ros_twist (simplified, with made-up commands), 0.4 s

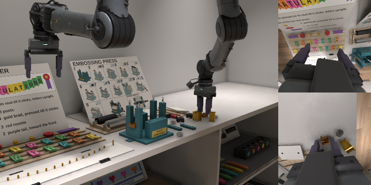R 192 -457 29, -1 0 -100, -99 12 1, 39. L 400 246 253, 10 0 -99, -29 -96 -3, 94. Base. Camera -635 790 413, 70 -69 -20, -70 -71 1

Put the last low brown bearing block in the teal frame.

right_twist: {linear: {x: -0.001, y: 0.000, z: -0.015}, angular: {x: 0.01, y: -0.01, z: 0.00}}
right_gripper: {position: 0.039}
left_twist: {linear: {x: 0.000, y: 0.000, z: 0.000}, angular: {x: 0.00, y: 0.00, z: 0.00}}
left_gripper: {position: 0.094}
cmd_vel: {linear: {x: 0.000, y: 0.000}, angular: {z: 0.000}}
